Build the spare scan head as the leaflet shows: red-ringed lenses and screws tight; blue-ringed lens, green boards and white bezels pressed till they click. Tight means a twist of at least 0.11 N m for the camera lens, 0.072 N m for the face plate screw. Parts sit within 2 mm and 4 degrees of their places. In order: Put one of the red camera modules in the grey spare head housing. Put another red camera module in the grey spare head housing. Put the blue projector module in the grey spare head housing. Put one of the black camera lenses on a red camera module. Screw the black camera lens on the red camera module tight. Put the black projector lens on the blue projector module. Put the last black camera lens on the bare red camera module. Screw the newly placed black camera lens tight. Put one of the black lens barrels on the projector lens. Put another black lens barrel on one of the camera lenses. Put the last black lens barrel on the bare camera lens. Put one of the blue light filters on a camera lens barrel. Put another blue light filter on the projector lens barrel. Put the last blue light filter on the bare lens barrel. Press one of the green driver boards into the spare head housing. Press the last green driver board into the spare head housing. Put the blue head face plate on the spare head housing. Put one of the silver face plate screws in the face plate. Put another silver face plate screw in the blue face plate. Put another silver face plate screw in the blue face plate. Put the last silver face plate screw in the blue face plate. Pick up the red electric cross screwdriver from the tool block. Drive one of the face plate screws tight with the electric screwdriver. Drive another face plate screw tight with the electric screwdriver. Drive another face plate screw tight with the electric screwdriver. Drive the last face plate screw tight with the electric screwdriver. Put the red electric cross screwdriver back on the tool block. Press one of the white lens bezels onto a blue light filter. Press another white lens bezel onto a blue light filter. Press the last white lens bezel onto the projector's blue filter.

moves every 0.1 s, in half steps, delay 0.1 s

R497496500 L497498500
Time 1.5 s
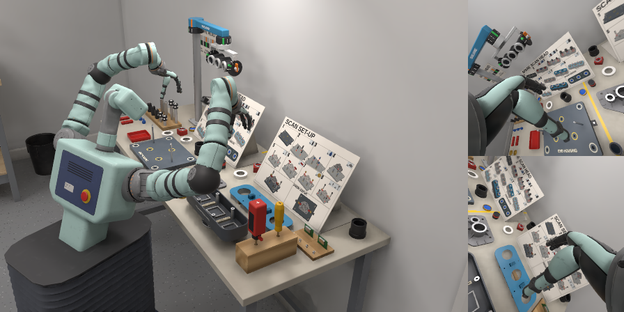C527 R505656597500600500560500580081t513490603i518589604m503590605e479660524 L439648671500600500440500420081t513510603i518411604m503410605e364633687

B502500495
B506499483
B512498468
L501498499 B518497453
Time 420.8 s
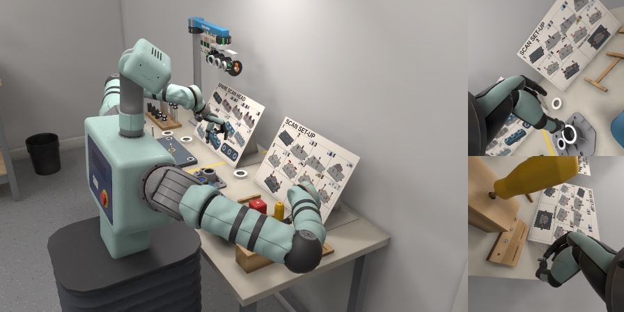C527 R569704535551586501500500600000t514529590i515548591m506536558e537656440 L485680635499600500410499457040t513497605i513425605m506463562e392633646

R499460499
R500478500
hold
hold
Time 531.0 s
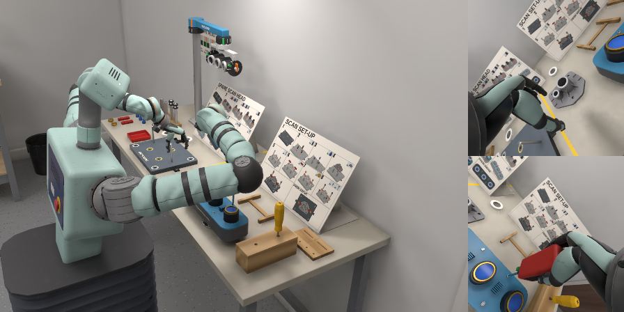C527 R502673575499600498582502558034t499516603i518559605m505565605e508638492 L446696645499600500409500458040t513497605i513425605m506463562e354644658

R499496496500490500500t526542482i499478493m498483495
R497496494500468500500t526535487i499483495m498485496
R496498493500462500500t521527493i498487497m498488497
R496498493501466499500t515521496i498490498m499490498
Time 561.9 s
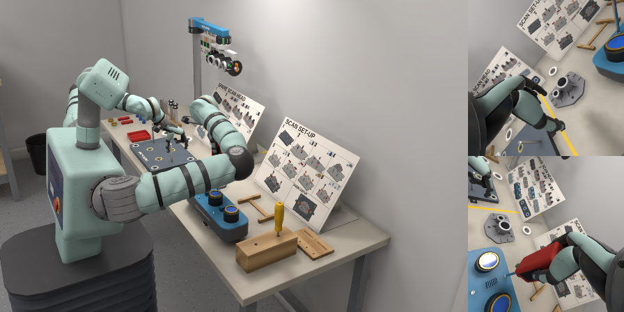C527 R488672600501600498552501585035t510515604i515562605m502563605e503641512 L446696645499600500409500458040t513497605i513425605m506463562e354644658

R499504496
R497504494501502499500
hold
R499504496500502500500
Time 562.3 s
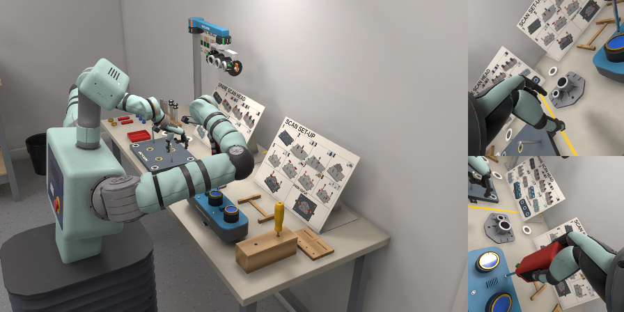C527 R488673599502600498553501585035t510515604i515562605m502563605e503641512 L446696645499600500409500458040t513497605i513425605m506463562e354644658

R499504496
R500504494501502501500
R500504494
R500504494500502500500
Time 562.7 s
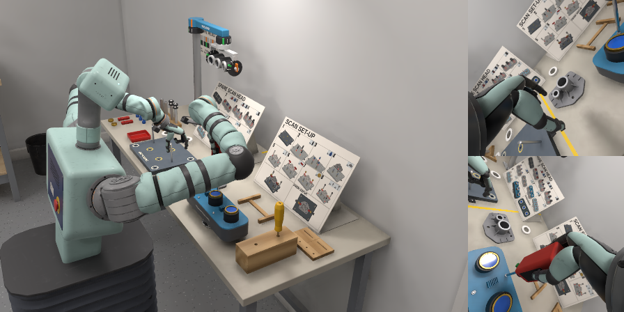C527 R488673599502600499554500584035t511515604i515562605m502563605e503640511 L446696645499600500409500458040t513497605i513425605m506463562e354644658

R502504496499504501500
R503504497
R501504499500502500500
R501504499t508547477
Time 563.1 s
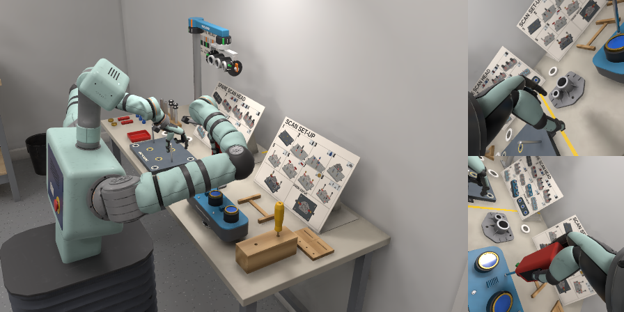C527 R488673599501600498556501583035t511515604i515562605m502563605e503640511 L446696645499600500409500458040t513497605i513425605m506463562e354644658

R500504500500502500500
R500504500500504500500
R499504501
R497504500500502500500
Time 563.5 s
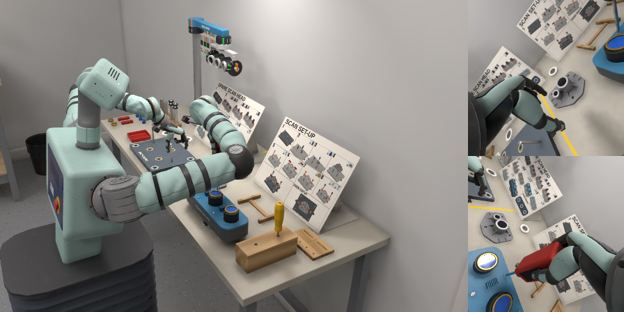C527 R489673599501600498557501582035t512515604i515562605m502563605e503640512 L446696645499600500409500458040t513497605i513425605m506463562e354644658

R497504497
R497504497501502499500
R497504497501504499500
R497506494
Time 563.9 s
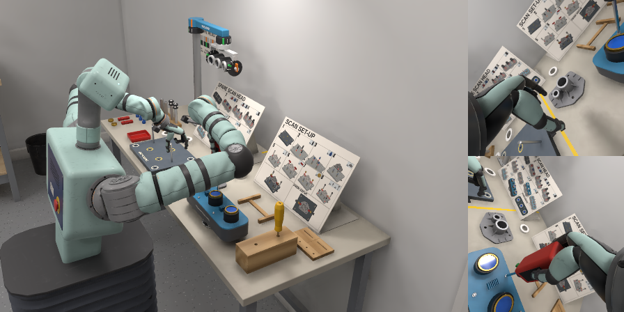C527 R488673600501600498558501581035t512515605i515562605m502563605e503639512 L446696645499600500409500458040t513497605i513425605m506463562e354644658

R499506493500502500500
hold
R500504497500502500500
R500504497
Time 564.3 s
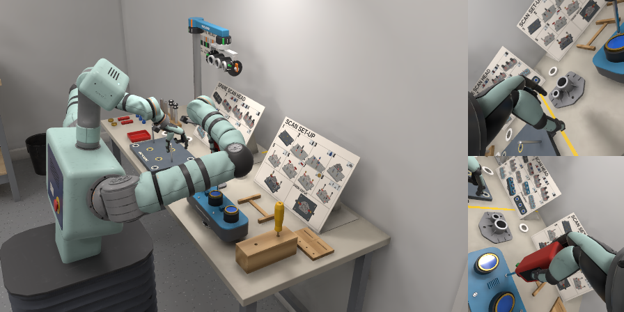C527 R488673599501600499560500580035t513515605i515562605m502563605e503639512 L446696645499600500409500458040t513497605i513425605m506463562e354644658

hold
R500504494
hold
R500504497500502500500
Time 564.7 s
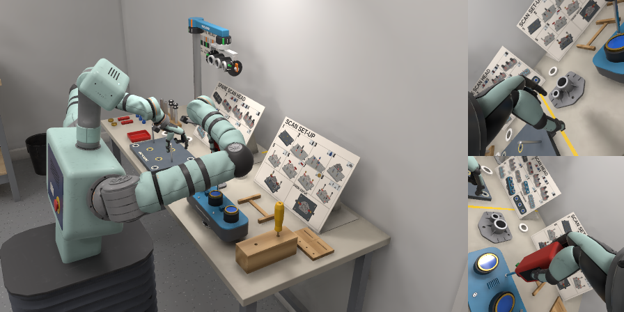C527 R488673599501600498560500580035t513515605i515562605m502563605e503639512 L446696645499600500409500458040t513497605i513425605m506463562e354644658

R500504497
hold
hold
R502502496
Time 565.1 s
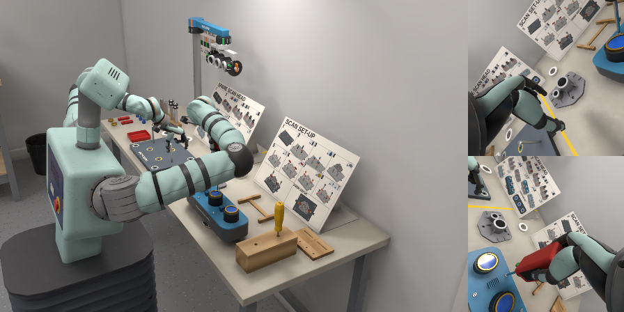C527 R488673599501600498561501580035t512514605i515562605m502563605e503639512 L446696645499600500409500458040t513497605i513425605m506463562e354644658

R502502496500502500500
R503502497
R501504499500502500500
R501504499500504500500
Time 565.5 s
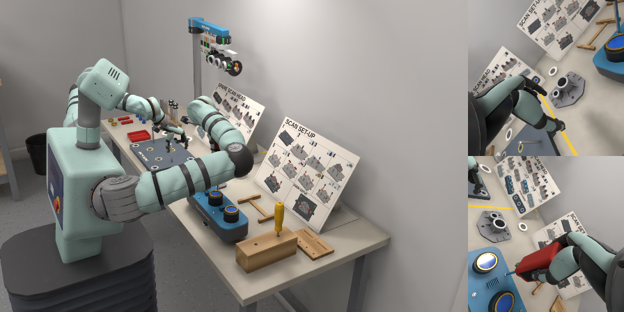C527 R488673599501600498561501579035t511514604i516562605m502563605e503639512 L446696645499600500409500458040t513497605i513425605m506463562e354644658

R501502501
hold
R500496497500500500500t518547478i500472489
Rt521547477i500473489
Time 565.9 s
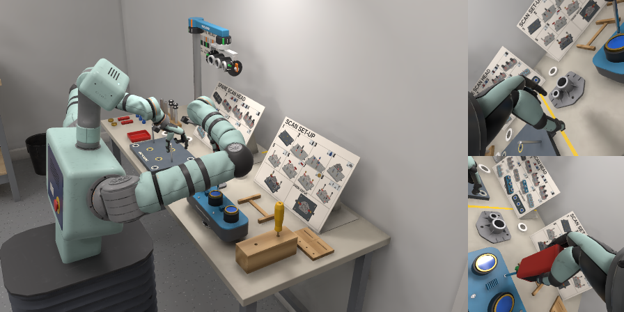C527 R488674599502600499561500579034t500515603i517559605m504564605e503639512 L446696645499600500409500458040t513497605i513425605m506463562e354644658

hold
R499496496t523547477m498478492
hold
Rt524548476
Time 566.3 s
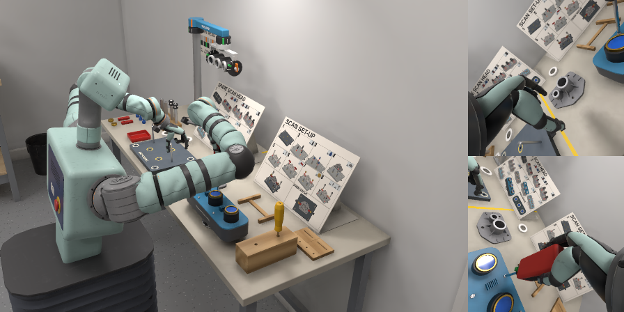C527 R489673599502600500560499580034t500515603i521558605m506565605e503640511 L446696645499600500409500458040t513497605i513425605m506463562e354644658

Rt525548475
hold
hold
R500500497
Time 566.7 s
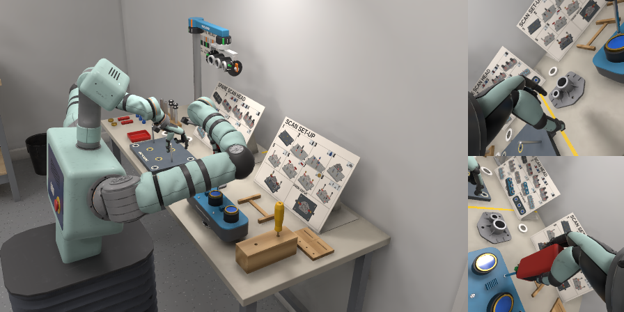C527 R489673599502600500559499580034t502514603i521558605m505565605e503640511 L446696645499600500409500458040t513497605i513425605m506463562e354644658

R500502497497508500500t524549474i496473488
R500506497
R499508499499508501500
hold
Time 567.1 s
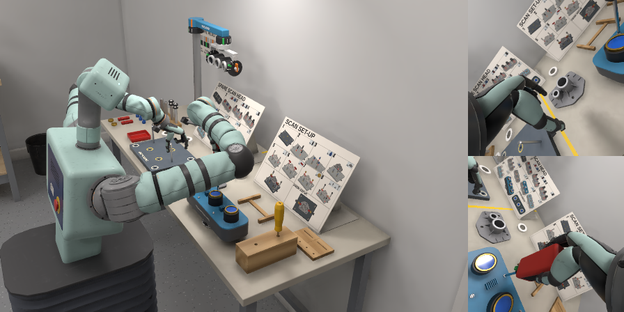C527 R489673599502600499560499580035t503514604i520558605m505564605e503639512 L446696645499600500409500458040t513497605i513425605m506463562e354644658

R500508497499508501500
hold
R500508497499508501500
hold
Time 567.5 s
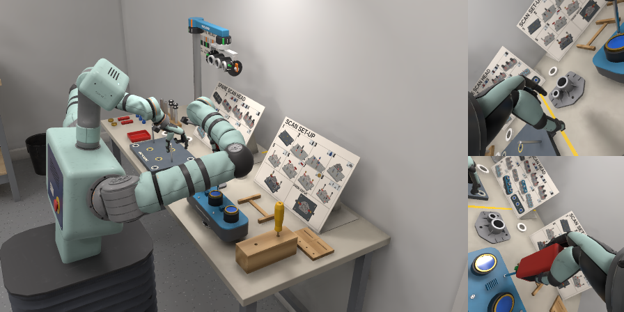C527 R489674599502600500562499579035t503514604i520559605m504564605e503639512 L446696645499600500409500458040t513497605i513425605m506463562e354644658

R500508497499508501500
hold
R500508497497508500500
hold
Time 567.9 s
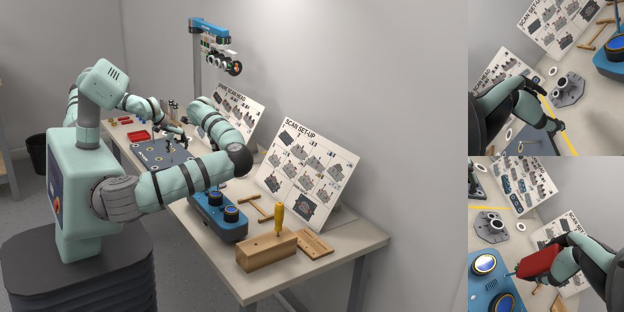C527 R489674599502600499563499578035t503514604i520559605m504564605e503639512 L446696645499600500409500458040t513497605i513425605m506463562e354644658

R500508497499508501500
hold
R499508496499508501500
hold
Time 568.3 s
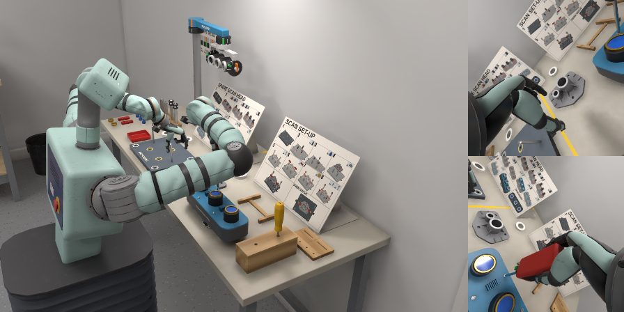C527 R489674599502600499564499577035t503514604i520559605m504564605e502638513 L446696645499600500409500458040t513497605i513425605m506463562e354644658

R500508497499508501500
hold
R499508496499508501500
hold
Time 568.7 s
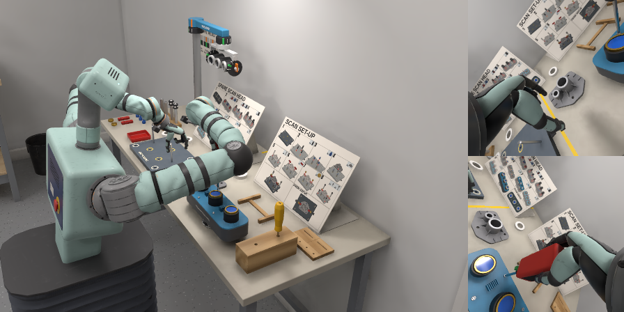C527 R489674599502600499566500575035t503514604i520559605m505564605e502638513 L446696645499600500409500458040t513497605i513425605m506463562e354644658

R500508497499508501500
hold
R499508496499508501500
hold
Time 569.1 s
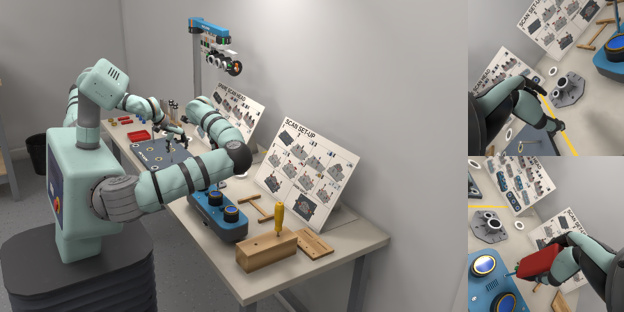C527 R489674599502600499567500574035t503514604i520559605m505564605e502637513 L446696645499600500409500458040t513497605i513425605m506463562e354644658

R500510497497508500500
hold
R499510496499508501500
R499510496499510501500
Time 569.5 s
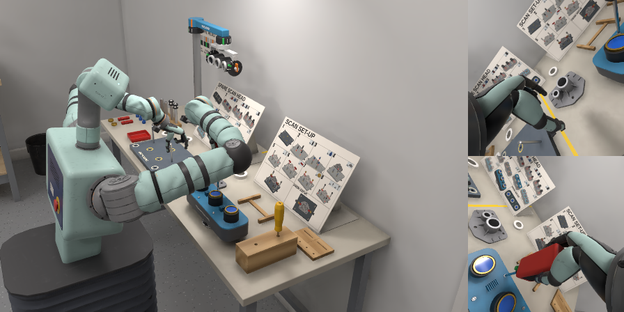C527 R489674599502600499568500573035t503514604i520559605m505564605e502637513 L446696645499600500409500458040t513497605i513425605m506463562e354644658

hold
R500510497499508501500
hold
R499510496499508501500
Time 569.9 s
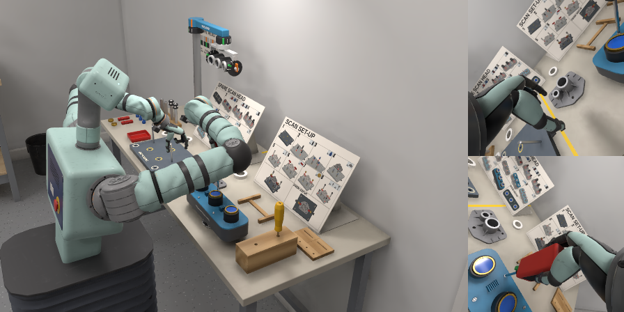C527 R489674599502600499570500572035t503514604i520559605m505564605e502636514 L446696645499600500409500458040t513497605i513425605m506463562e354644658

hold
R500510497499508501500
hold
R499510496499508501500
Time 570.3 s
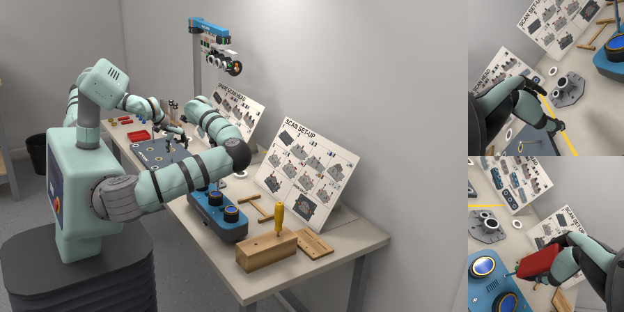C527 R488674599502600499571500571035t503514604i520559605m505564605e501636514 L446696645499600500409500458040t513497605i513425605m506463562e354644658

R500510497499510501500
hold
R499510496499508501500
R499510496499508501500
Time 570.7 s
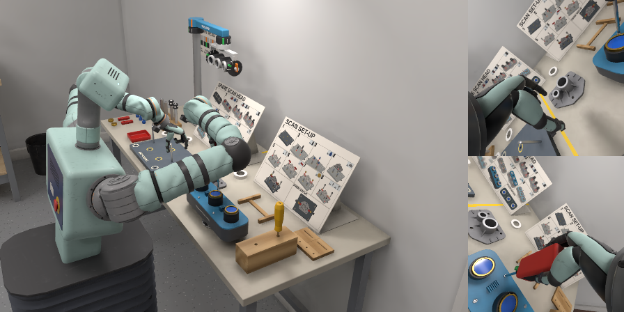C527 R488674599502600499572499569035t503514604i520559605m505564605e501636514 L446696645499600500409500458040t513497605i513425605m506463562e354644658

R500510497499508501500
hold
hold
R496508496500484503500
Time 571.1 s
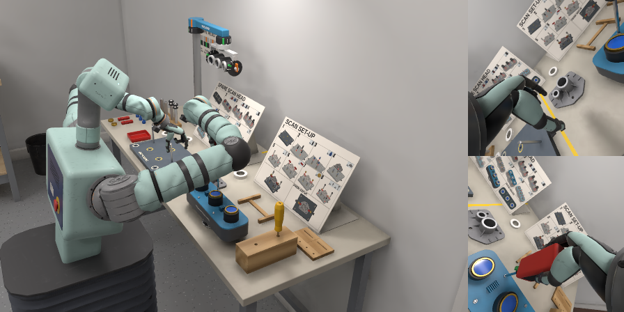C527 R488674599502600499573499568035t503514604i520559605m505564605e501635514 L446696645499600500409500458040t513497605i513425605m506463562e354644658

R493506495500462503500t523544480i497476491m498482495
R493504495500460503500t522538485i497479493m498485496
R490504495500468503500t516530491i497484495m499489497
R492504497500482503500t511522495i499488498m500492499
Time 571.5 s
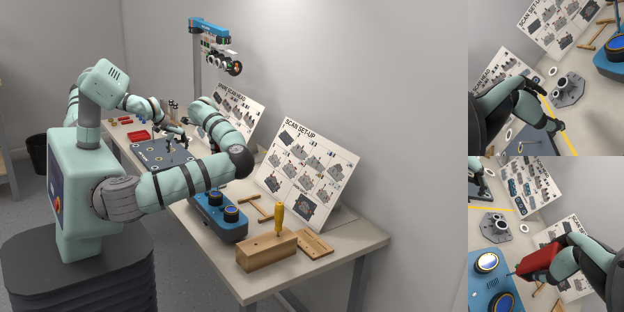C527 R488673599501600499555500584036t512514604i517561605m502563605e504640511 L446696645499600500409500458040t513497605i513425605m506463562e354644658

Rt507519496i500490498m501493499
Rt506516497i501491498m501494499
Rt505515498i500491498m501495499
Rt504516497m500494499
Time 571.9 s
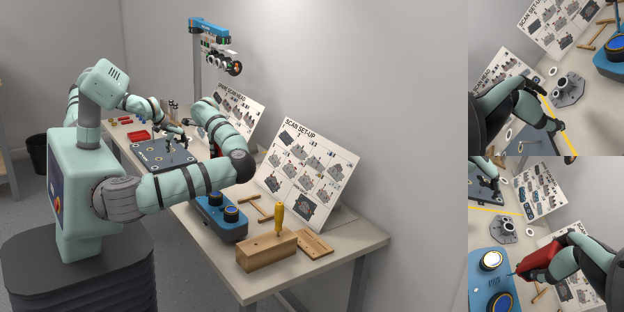C527 R487673599500600500547500588037t515513604i517562605m503563605e504642510 L446696645499600500409500458040t513497605i513425605m506463562e354644658

Rt504524495i500487498m500492499
R499502496t504527493i500485497m500492498
R499500496499508501500
R499500496499510501500t505526494m500491498
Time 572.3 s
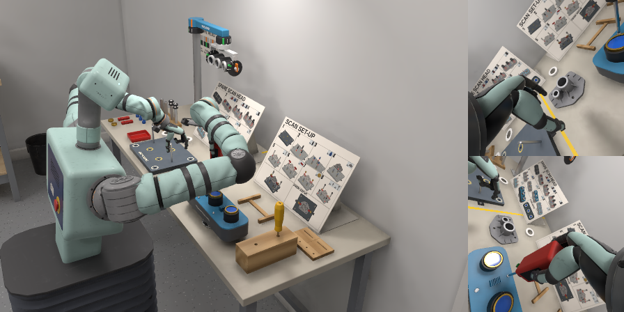C527 R487673599500600500548500588037t512514604i518562605m503564605e504642510 L446696645499600500409500458040t513497605i513425605m506463562e354644658

R502498496500502500500t509526494m500489498
R503496494500492500500
R503496494499486501500t514526493m499488497
R502494496499484501500
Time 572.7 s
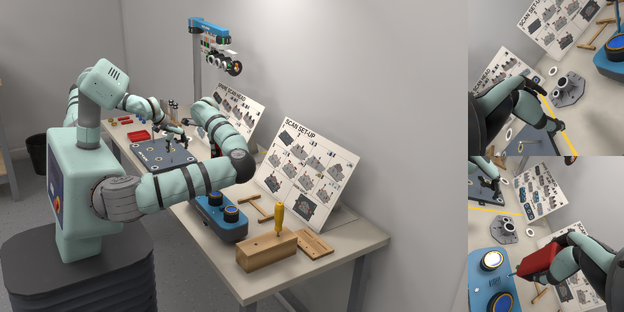C527 R487673599500600499545500589037t509513604i518561605m504564606e504642510 L446696645499600500409500458040t513497605i513425605m506463562e354644658

R499492496500484500500
R497490497500486500500t508526493m500491497
R496488498
R496486496t504526494i499485496m501492498
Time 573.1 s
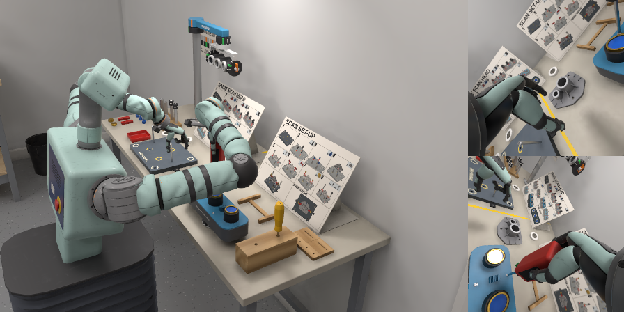C527 R487673599500600499534501594036t516513605i517562606m502563605e505645508 L446696645499600500409500458040t513497605i513425605m506463562e354644658

R496486496500500500500
hold
Rt502526493
hold
hold
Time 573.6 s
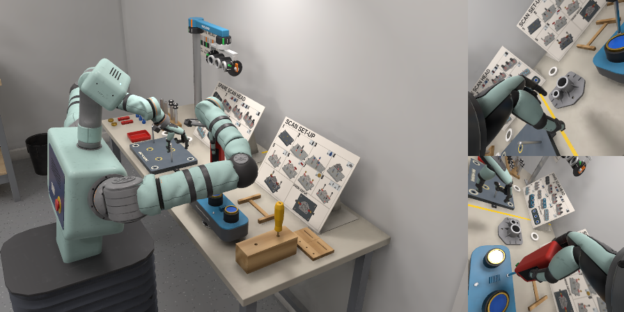C527 R487673599500600499534501594036t516514605i517563606m503563606e505645508 L446696645499600500409500458040t513497605i513425605m506463562e354644658

R499492496500496500500
R499502496500490500500
R500510497500486500500t499525493m500491497
R500508497500488500500
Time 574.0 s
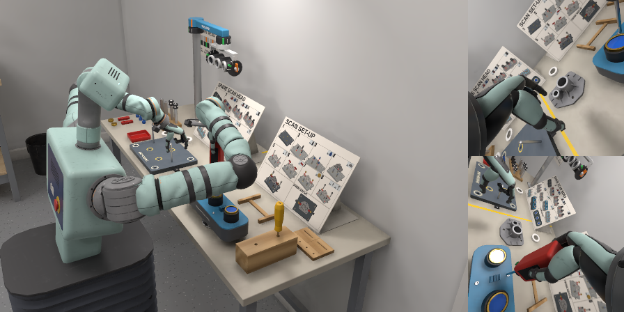C527 R487673598500600499529501596036t517514605i516563605m503563606e505645508 L446695645499600500409500458040t513497605i513425605m506463562e354644658

R500502497500494500500
Rt498524493
hold
hold
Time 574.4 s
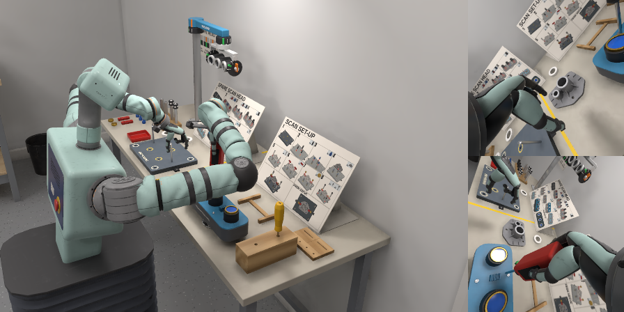C527 R487674599500600499525501597036t516514605i516563605m502563605e505647508 L446696645499600500409500458040t513497605i513425605m506463562e354644658

Rt498525494
hold
R499498496500504500500
R497496497500508500500
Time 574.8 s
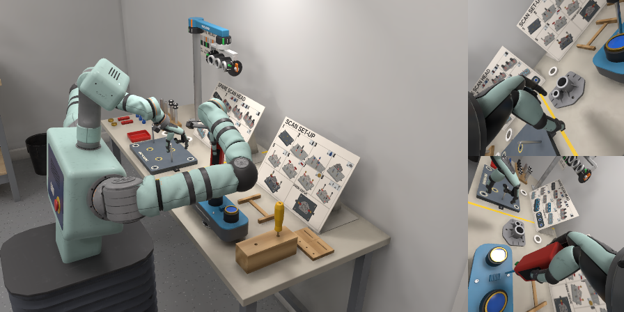C527 R487674599500600499525501597036t514514605i516562605m502563605e505647508 L446696645499600500409500458040t513497605i513425605m506463562e354644658

R497494497500500500500
R499494499500488500500
R500492497500484500500
R499490496500482500500
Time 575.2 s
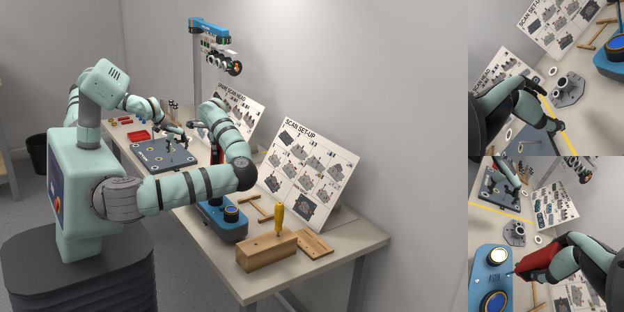C527 R487673599500600499522501598036t513513605i516562605m502563605e505647508 L446696645499600500409500458040t513497605i513425605m506463562e354644658

R499490496500482500500
R499490496500484500500
R497490497500490500500t500525494m501491498
R499488499
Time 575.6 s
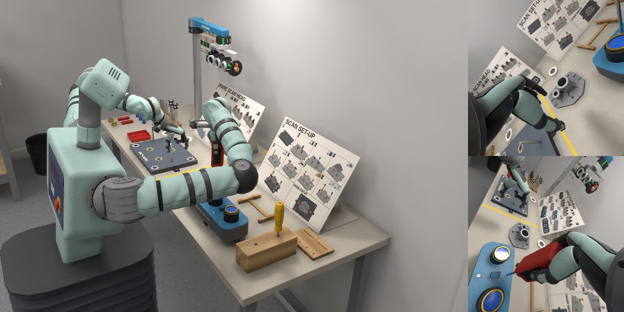C527 R487672598500600499509501600036t513513605i516562605m502563605e506649508 L446696645499600500409500458040t513497605i513425605m506463562e354644658

hold
R499494496
hold
hold
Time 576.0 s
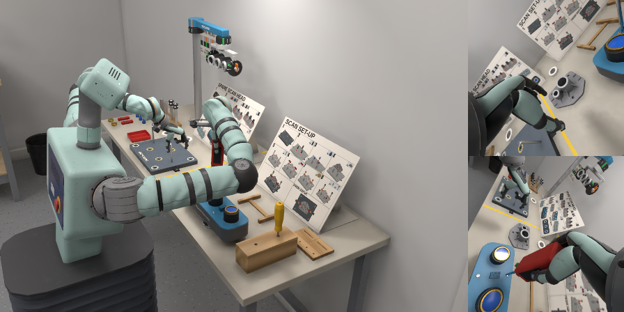C527 R487672599500600499509501600037t512514605i516562605m503563606e506648508 L446696645499600500409500458040t513497605i513425605m506463562e354644658

R499472496
R502450490
R511434471
R524430449
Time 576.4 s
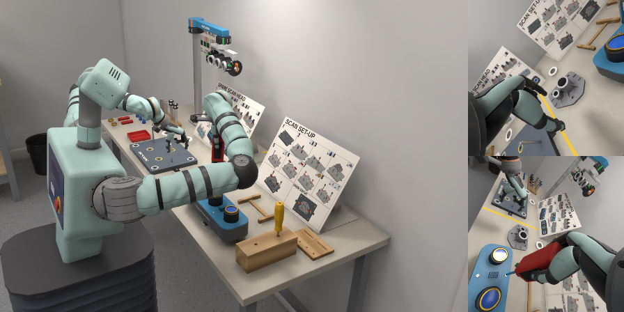C527 R488665597500600499509501600037t512514605i516562605m503563606e505645508 L446696645499600500409500458040t513497605i513425605m506463562e354644658

R537442428e511486444
R545458416e512498430
R549466414500510500500
R549468414500522500500
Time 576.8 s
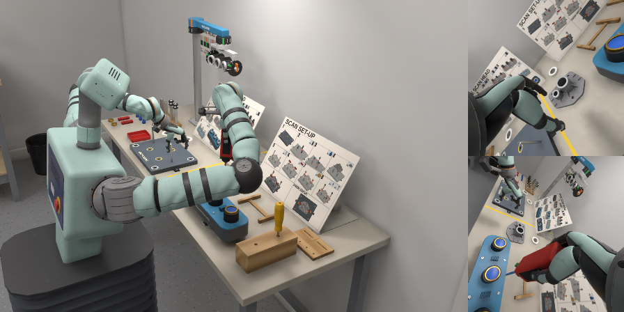C527 R497654582500600500510500599037t512514605i516562605m503563606e508641495 L446695645499600500409500458040t513497605i513425605m506463562e354644658

R546474414499538499500
R545482413497550497500
R541498408499550499500
R537512407500548497500
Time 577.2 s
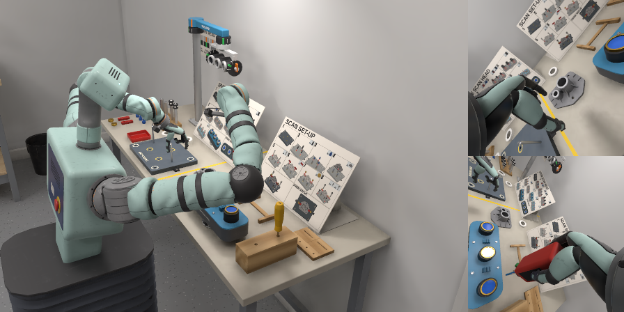C527 R507650563501600499539500592037t512514605i516562605m503563606e507635476 L446696645499600500409500458040t513497605i513425605m506463562e354644658

R532526408497544497500
R528534409499540499500
R525542412499538499500
R522546415496538498500
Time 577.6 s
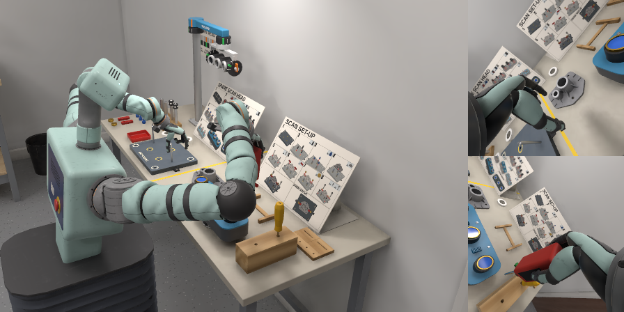C527 R515658543503600499567499574037t511514605i516562605m503563606e501634457 L446696645499600500409500458040t513497605i513425605m506463562e354644658

R517544427497538500500
R514540441499536499500
R509536465499522499500
R501530486497508500500
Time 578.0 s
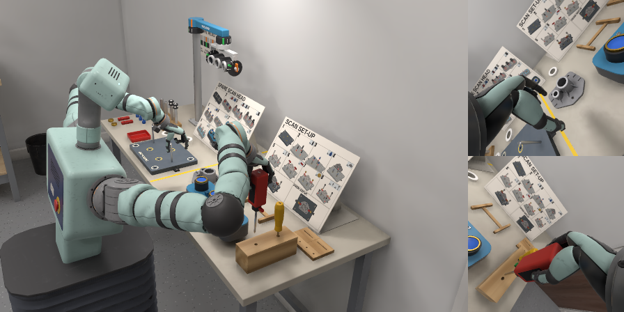C527 R519668529503600497584499554036t511514605i516562605m503563606e495635444 L446695645499600500409500458040t513497605i513425605m506463562e354644658

R499514496
R499500499
hold
hold
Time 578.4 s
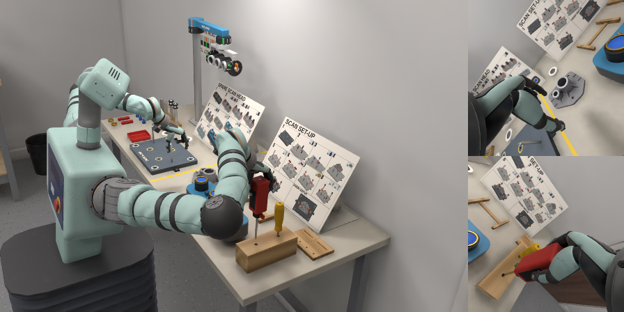C527 R520672528503600496585500552036t511514605i516562605m503563606e494636442 L446696645499600500409500458040t513497605i513425605m506463562e354644658

hold
R497496500t503525494m501490497
R496496501
hold
R497494500
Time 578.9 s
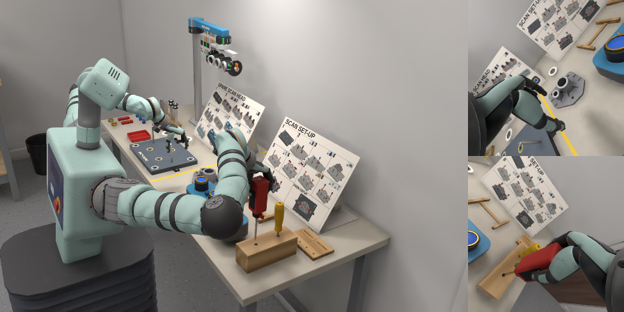C527 R519672528503600496585500552036t512514605i516562605m503563606e494636443 L446696645499600500409500458040t513497605i513425605m506463562e354644658

hold
hold
R499496499
R500500500
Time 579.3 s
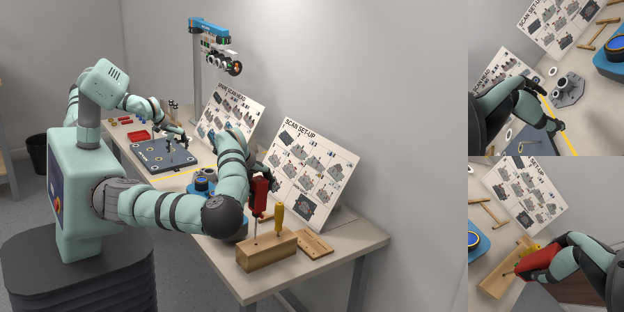C527 R519672528503600496585500553036t512514605i516562605m504563606e494636443 L446696645499600500409500458040t513497605i513425605m506463562e354644658

R500504500
R500504500497502500500
R499504501
R499506501499500499500
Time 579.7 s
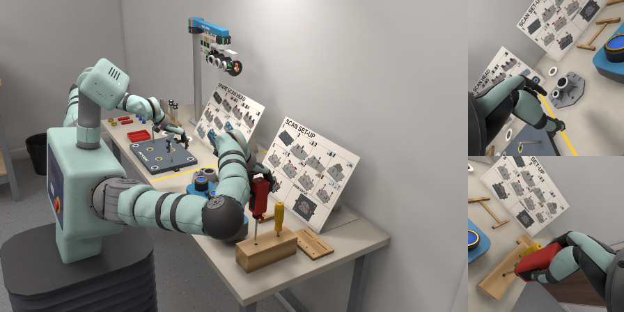C527 R520673528503600495585500552036t512514605i517562605m504563606e495637443 L446696645499600500409500458040t513497605i513425605m506463562e354644658

R500506500
R499506499
R497506500
R497506500
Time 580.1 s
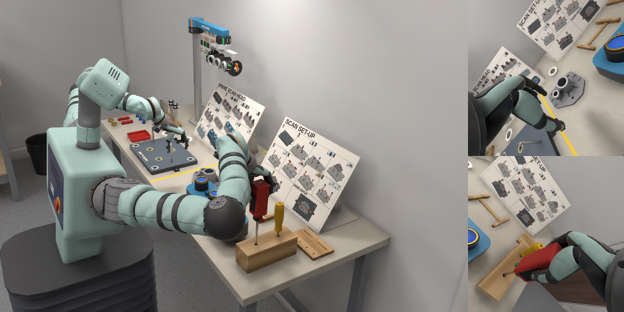C527 R520676529503600495585500552036t512514605i517562605m504563606e495638444 L446696645499600500409500458040t513497605i513425605m506463562e354644658

R499506499
R499506499
R497504500t504525494m500490497
R496500498
